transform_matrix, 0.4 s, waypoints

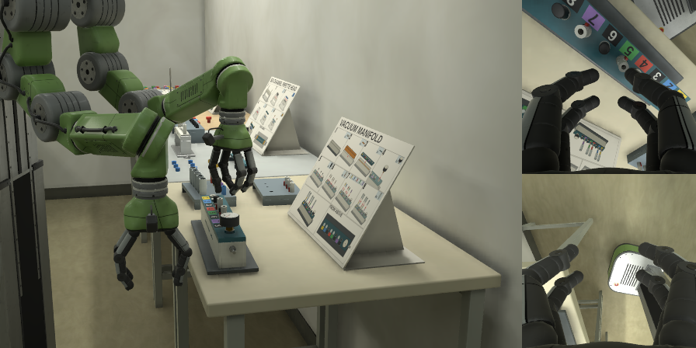R 369 -463 933, -1 0 -100, -96 -27 1, 68, tips 18 -42 146, 18 42 146, -18 42 146, -18 -42 147. L 463 -52 992, -1 0 -100, -80 60 1, 29, tips 19 26 151, 18 -19 147, -18 -19 147, -18 20 147. Base. Camera 635 -1547 1384, -7 97 -23, 100 7 0
right matrix: 0.270 -0.963 -0.005 0.369 -0.963 -0.269 -0.001 -0.463 0.000 0.006 -1.000 0.933; gripper: 0.068; thumb: 0.018 -0.042 0.146; index: 0.018 0.042 0.146; middle: -0.018 0.042 0.146; ring: -0.018 -0.042 0.147
left matrix: -0.602 -0.798 -0.009 0.463 -0.798 0.603 0.000 -0.052 0.006 0.008 -1.000 0.992; gripper: 0.029; thumb: 0.019 0.026 0.151; index: 0.018 -0.019 0.147; middle: -0.018 -0.019 0.147; ring: -0.018 0.020 0.147
base: 0.000 0.000 0.000

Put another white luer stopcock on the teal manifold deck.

right matrix: 0.269 -0.963 -0.002 0.367 -0.963 -0.269 -0.003 -0.462 0.002 0.003 -1.000 0.934
left matrix: -0.601 -0.799 -0.001 0.503 -0.799 0.601 -0.001 0.098 0.001 0.000 -1.000 0.995; gripper: 0.023; thumb: 0.018 0.020 0.147; index: 0.018 -0.020 0.147; ring: -0.018 0.019 0.146
